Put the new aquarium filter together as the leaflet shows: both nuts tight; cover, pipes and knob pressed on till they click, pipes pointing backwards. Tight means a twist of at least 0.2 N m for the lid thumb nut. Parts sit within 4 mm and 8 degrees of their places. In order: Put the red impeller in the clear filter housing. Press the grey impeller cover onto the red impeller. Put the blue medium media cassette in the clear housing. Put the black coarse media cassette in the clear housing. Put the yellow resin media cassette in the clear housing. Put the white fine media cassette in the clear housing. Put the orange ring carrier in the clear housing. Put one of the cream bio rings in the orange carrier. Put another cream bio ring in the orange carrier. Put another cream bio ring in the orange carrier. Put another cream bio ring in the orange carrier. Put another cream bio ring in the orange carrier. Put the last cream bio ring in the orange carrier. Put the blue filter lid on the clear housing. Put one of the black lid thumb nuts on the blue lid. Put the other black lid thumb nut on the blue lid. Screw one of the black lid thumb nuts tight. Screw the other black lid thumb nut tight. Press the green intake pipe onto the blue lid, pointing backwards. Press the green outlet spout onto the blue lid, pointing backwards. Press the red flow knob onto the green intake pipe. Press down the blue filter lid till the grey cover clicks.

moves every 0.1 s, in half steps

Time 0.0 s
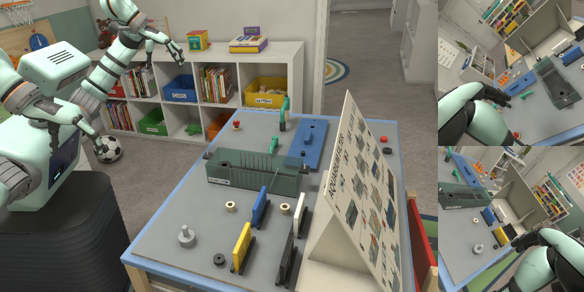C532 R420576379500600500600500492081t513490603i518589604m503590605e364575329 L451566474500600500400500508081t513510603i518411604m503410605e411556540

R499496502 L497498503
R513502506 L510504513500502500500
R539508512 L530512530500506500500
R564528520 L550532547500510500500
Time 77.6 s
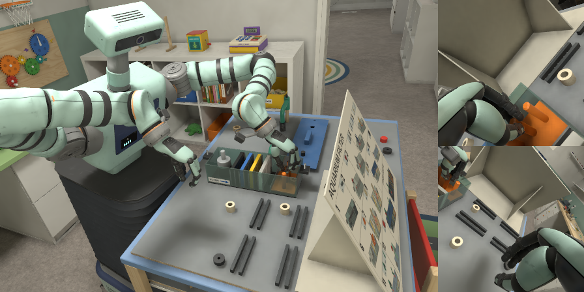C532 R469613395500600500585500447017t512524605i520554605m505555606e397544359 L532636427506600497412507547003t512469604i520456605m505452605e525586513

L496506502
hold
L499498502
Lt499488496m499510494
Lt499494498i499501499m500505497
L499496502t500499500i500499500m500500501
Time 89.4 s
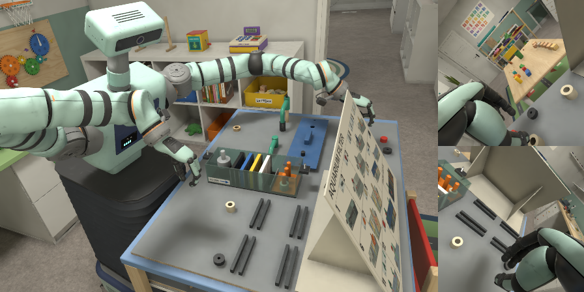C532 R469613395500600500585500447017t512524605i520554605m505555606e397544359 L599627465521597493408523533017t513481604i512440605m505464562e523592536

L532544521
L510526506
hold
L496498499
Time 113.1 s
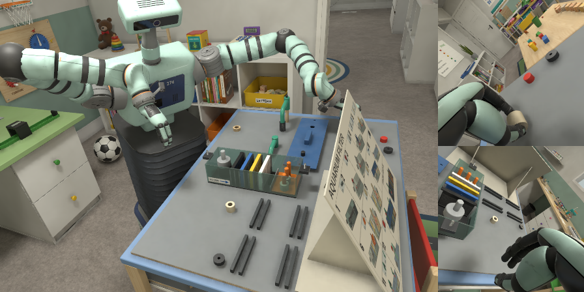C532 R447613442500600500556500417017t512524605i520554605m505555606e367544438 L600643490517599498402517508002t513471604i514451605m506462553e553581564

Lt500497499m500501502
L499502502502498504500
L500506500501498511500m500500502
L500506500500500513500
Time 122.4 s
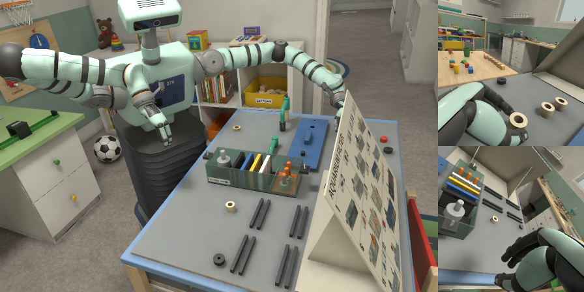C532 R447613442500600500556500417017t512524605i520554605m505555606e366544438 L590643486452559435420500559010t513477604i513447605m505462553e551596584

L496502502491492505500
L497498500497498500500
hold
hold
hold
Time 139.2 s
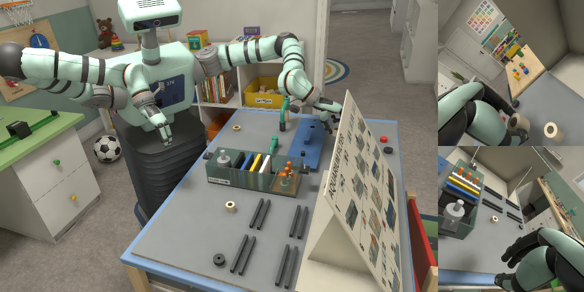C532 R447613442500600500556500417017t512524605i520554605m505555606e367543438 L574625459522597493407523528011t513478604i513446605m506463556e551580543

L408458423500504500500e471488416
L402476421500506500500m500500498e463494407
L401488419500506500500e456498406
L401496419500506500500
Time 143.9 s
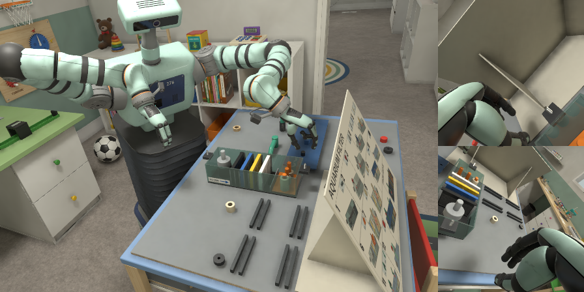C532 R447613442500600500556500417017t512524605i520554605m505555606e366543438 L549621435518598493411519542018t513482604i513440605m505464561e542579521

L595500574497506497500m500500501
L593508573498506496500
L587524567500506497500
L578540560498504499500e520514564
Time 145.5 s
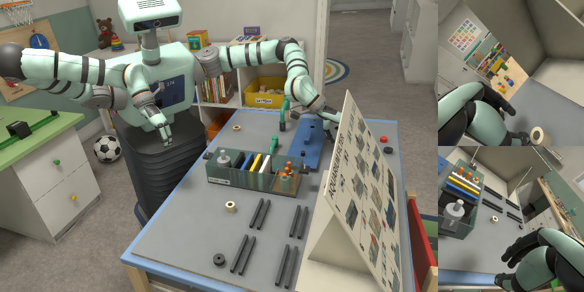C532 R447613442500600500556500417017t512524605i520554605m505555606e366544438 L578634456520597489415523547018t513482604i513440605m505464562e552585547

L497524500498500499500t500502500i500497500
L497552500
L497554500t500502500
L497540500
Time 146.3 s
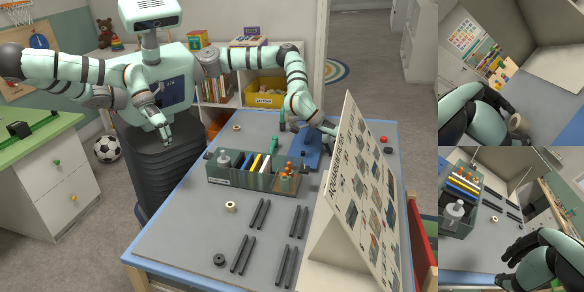C532 R447613442500600500556500417017t512524605i520554605m505555606e366544438 L578646456520597489415523547021t513484604i513437605m505464562e553591545

Lt500497500i500502500
Lt500495500i500505500
hold
Lt500496500i500505500
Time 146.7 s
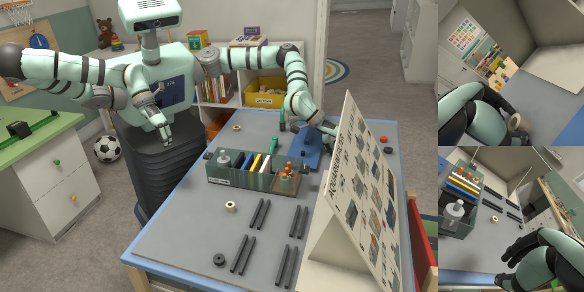C532 R447613442500600500556500417017t512524605i520554605m505555606e366544438 L578646456520597489415523547015t513480604i513441605m505464562e553591545

Lt500497500i500505500
Lt500497500i500505500
Lt500497500i500505500
Lt500499500i500502500
Lt500495499i501506498m500500499
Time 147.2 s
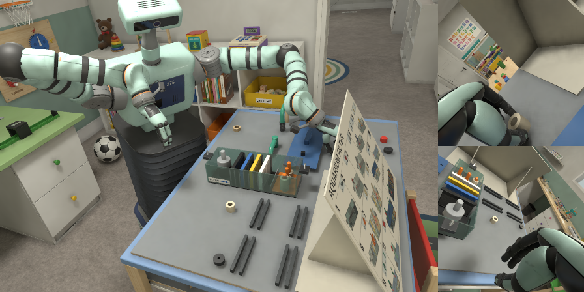C532 R447613442500600500556500417017t512524605i520554605m505555606e366544438 L578646456520597489415523547012t513478605i513444606m505464562e553591545

Lt501491498i502510497m500500497
Lt501490497
L497494500t501489497i501510497m500500497
L497486500m500500497
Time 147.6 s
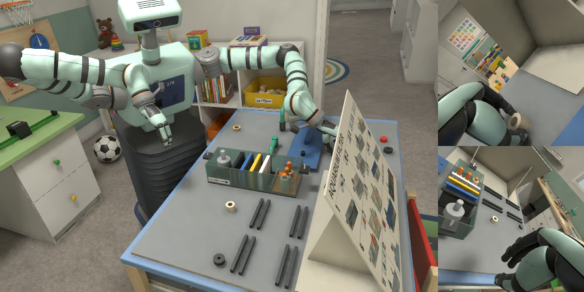C532 R447613442500600500556500417017t512524605i520554605m505555606e366544438 L578646456520597489415523547010t513477604i514446605m505464559e553591545

L496464502
L491438498500498500500m500500497
L473412485e493464481
L452398473500496500500e487456466
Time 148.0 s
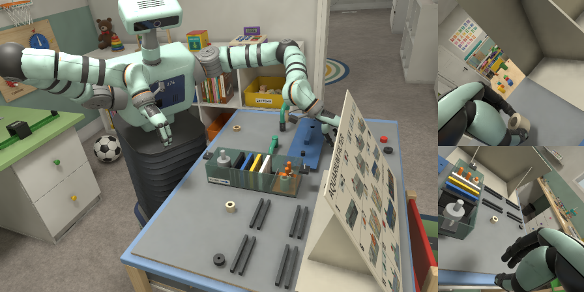C532 R447613442500600500556500417017t512524605i520554605m505555606e366543438 L575633454520597489414523546010t513477604i513446605m505464556e552585545

L427416457501494498500m500500498
L407444443501494498500
L395470436500492500500
L391488435500492500500m500499498
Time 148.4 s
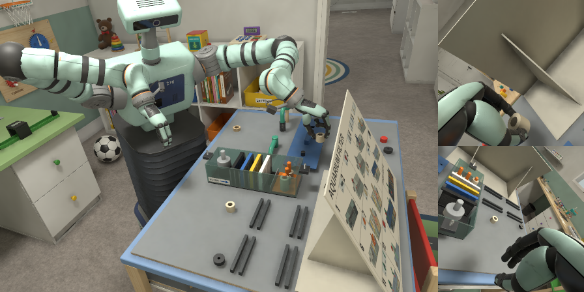C532 R447613442500600500556500417017t512524605i520554605m505555606e367543438 L556620442521597490412523542010t513477604i513446605m505464554e546580530

L391502435500492500500e443498400
L397512440500492500500e438502406
L422524456e450512432
L452532473498498499500
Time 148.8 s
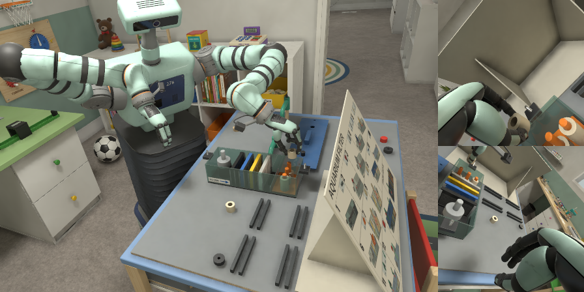C532 R447613442500600500556500417017t512524605i520554605m505555606e367543438 L535624429522597492410523537010t513477604i513446605m505463553e535580511

L478520489
hold
L500498503
hold
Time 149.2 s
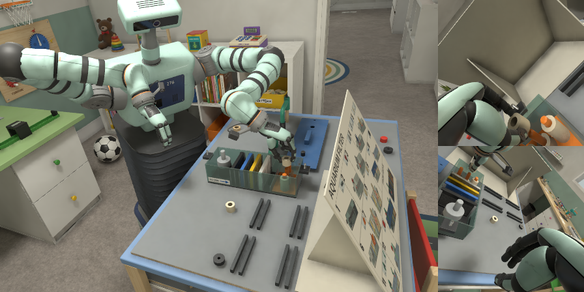C532 R447613442500600500556500417017t512524605i520554605m505555606e366543438 L532627427522597491410524537010t513477604i513446605m505463553e532581508

L500498503500500503500
L502504504502500507500
L503510505502500510500
L502514504502500507500
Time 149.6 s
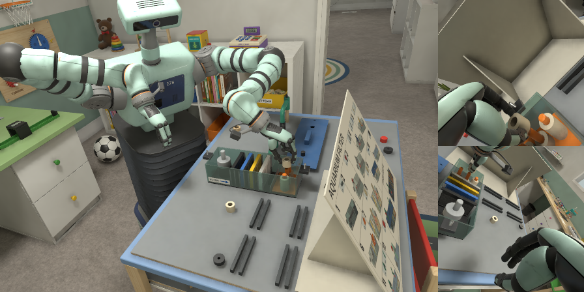C532 R447613442500600500556500417017t512524605i520554605m505555606e366543438 L533629427518598492409520537010t513477604i513446605m505463553e533582509

L500518503502500504500
L500522503
L500524503
L499528502
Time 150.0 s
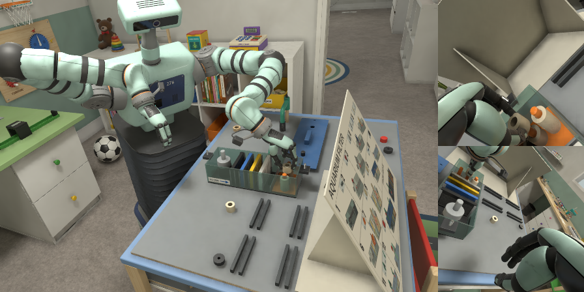C532 R447613442500600500556500417017t512524605i520554605m505555606e366543438 L533634427516598493409517537010t513477604i513446605m505463553e533585509

L499528502
L499516504
hold
hold
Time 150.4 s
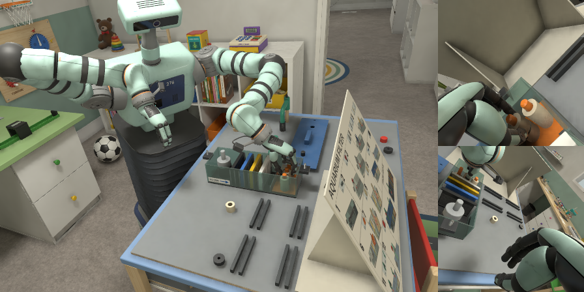C532 R447613442500600500556500417017t512524605i520554605m505555606e366543438 L533638427516598493409518537010t513477604i513446605m505463553e533588508

L499496502
R497494500 Lt500492498i501507498
R487482494 Lt500497499i500502499
R472466484e453522497 L500494503t500501500i500499500
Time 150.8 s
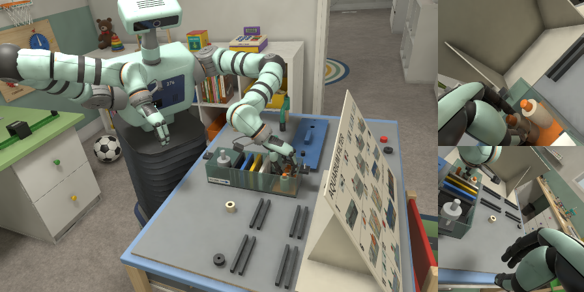C532 R445610441500600500556500417017t512524605i520554605m505555606e364544439 L533638427516598493409517537011t513478604i513445605m505463553e533588508

R450458469e425540500 L497492503t500501500i500499500
R431460455e406550510 L497492503t500502500i500498500
R422464450e403560516 L499494502t500502500i500498500
R425470450e418558520 L499490502t500502500i500498500
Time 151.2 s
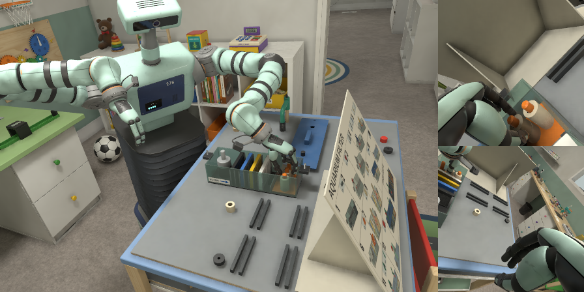C532 R432603432501600500556499417017t512524605i520554605m505555606e344555441 L533638427516598493409518537014t513480604i513443605m505463553e533587508

R441486461 L500474503i500498500m500501503
R462500476 L499454502i500498500m500501506
R482502490 L478446492498504499500m500501507
L453448479498508499500t500501500m500500505
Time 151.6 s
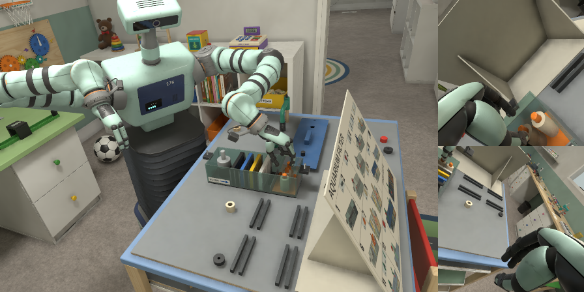C532 R423602426501600500556500417017t512524605i520554605m505555606e334562445 L529628426517598492410518539016t513481604i513440605m505464559e532583508

L426466467500512497500m500500504
L407482456498516496500m500500502
L399494452498520496500m500500502
L399502452498520496500
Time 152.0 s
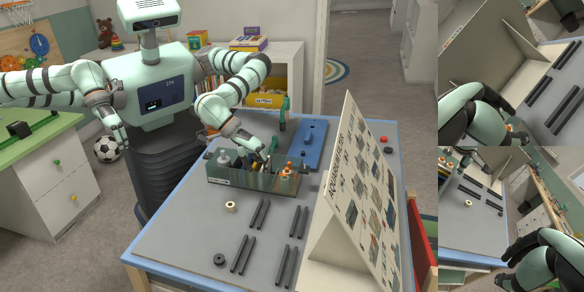C532 R422602425500600500556500417017t512524605i520554605m505555606e334562444 L509625415518598490416521550017t512481604i513440605m505464561e521582498

L402510455497518497500
L410522458495516496500
L437532473497512497500e448522475
L466536487497508500500
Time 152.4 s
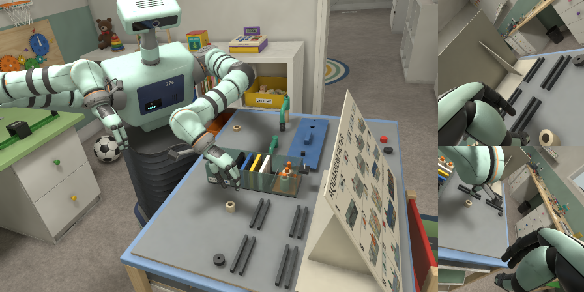C532 R422602425500600500556500417017t512524605i520554605m505555606e334562444 L492631407519597487422523558017t512481604i513440605m505464562e507586490

L488522495
hold
hold
hold
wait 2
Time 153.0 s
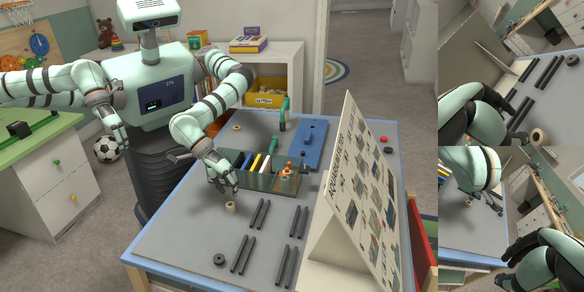C532 R423602426500600500556500417017t512524605i520554605m505555606e334562444 L491634406518597486423523559017t512481604i513440605m505464562e505588490

L503498505
hold
hold
R499496504 L499496504
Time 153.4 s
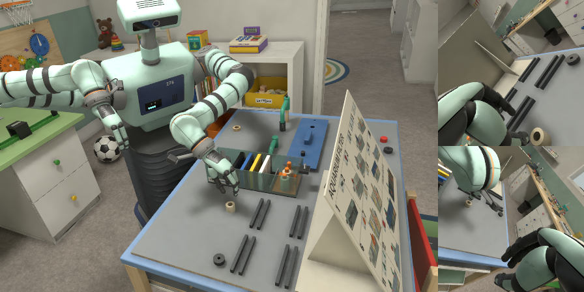C532 R423602426500600500556500417017t512524605i520554605m505555606e334562444 L491634406518597486423523559017t512481604i513440605m505464562e506588490

hold
L500500503t500503500i500497500
L499524504
L499548504
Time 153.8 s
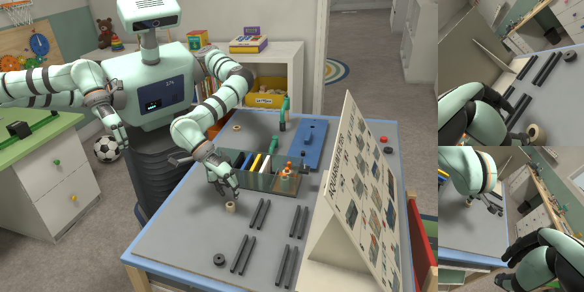C532 R422602426500600500556500417017t512524605i520554605m505555606e334562445 L491638406519597486423523559020t512484604i513438605m505464562e506589490

L500550503
L499540504
L499520504
L500504503
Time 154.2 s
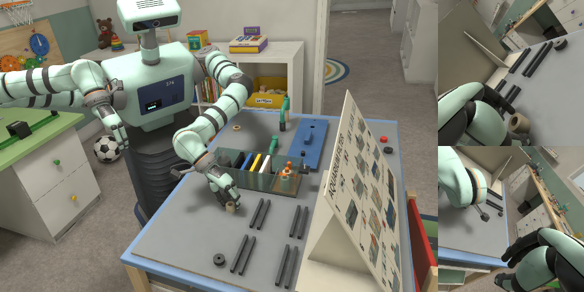C532 R422602426500600500556500417017t512524605i520554605m505555606e334562445 L491646406519597486423523559021t512484604i513437605m505464562e505595489

hold
hold
Lt500495500i500504500
hold
Lt500495500i500504500
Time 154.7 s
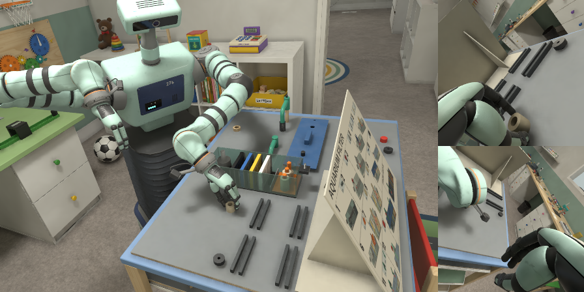C532 R422602426500600500556500417017t512524605i520554605m505555606e334562445 L491646406518597486423523559016t512480604i513440605m505464562e505595489

Lt500496500i500504500
Lt500496500i500504500
Li500504500
Lt500496500i500504500
Lt500498499i500503499
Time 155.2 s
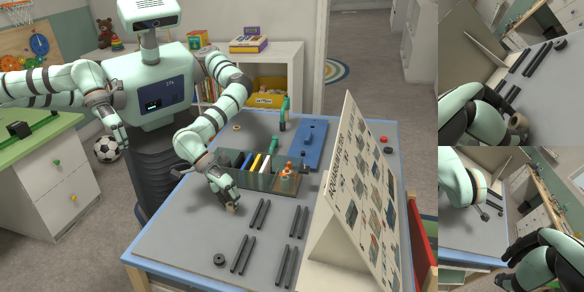C532 R422602426500600500556500417017t512524605i520554605m505555606e334562445 L491646406518597486423523559011t512477605i513443606m505464562e505595489

Lt501494498i501506498m500500499
Lt501490497i501510497m500500497
hold
L500492503i501509498m500500497
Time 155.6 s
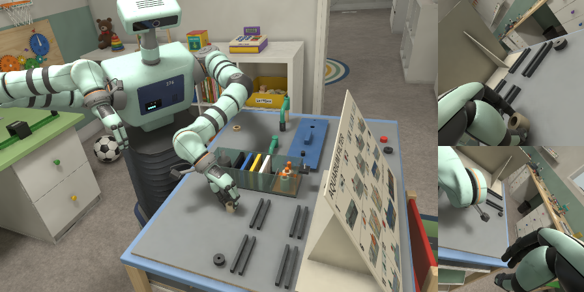C532 R422602426500600500556500417017t512524605i520554605m505555606e334562445 L491646406518597486423523559010t513477604i513445605m505464559e505595489

L502476504m500500497
L503450505
L514424512500498500500m500500497e513458506
L532402524500494500500e528444513
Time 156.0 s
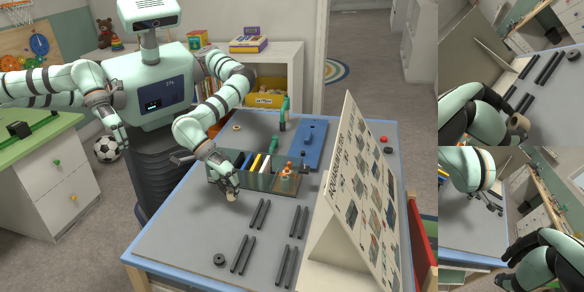C532 R422602426500600500556500417017t512524605i520554605m505555606e334562445 L492636407519597486422523558010t513477604i513445605m505464557e507589490

L558406540500490500500e549444528
L580428554500486500500m500500498e563460537
L598454564500482500500e569474545
L605478567503482500500
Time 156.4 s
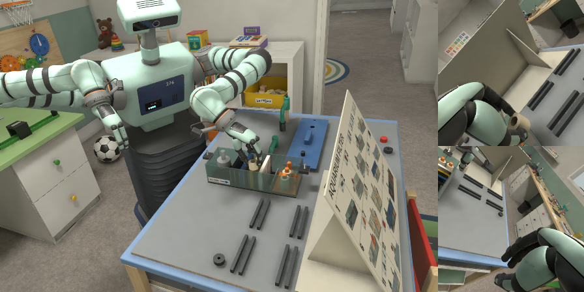C532 R423602426501600500556500417017t512524605i520554605m505555606e334562444 L512620419520597487416524549010t513477604i513445605m505464554e521579499

L607496569503482500500
R500496503 L606510570500480500500m500499499
L591522560500484500500
L562532541503488500500
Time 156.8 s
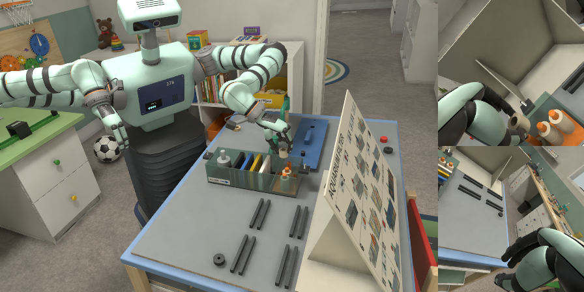C532 R423602426501600500556500417017t512524605i520554605m505555606e334562445 L531622432521597489411524540010t513477604i513445605m505463553e536579512

L535528524
L512512510
L502500504
hold
hold
